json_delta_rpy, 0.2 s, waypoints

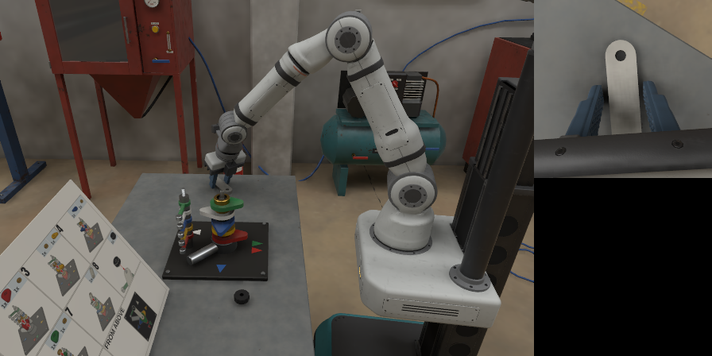R 591 -115 836, 27 -29 -92, -73 -68 0, 40. Camera 314 931 1434, 11 -87 -48, -99 -13 1

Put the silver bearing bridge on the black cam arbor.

{"arm": {"position": {"x": 0.0, "y": -0.2, "z": 0.5}, "grip": 0.26}}
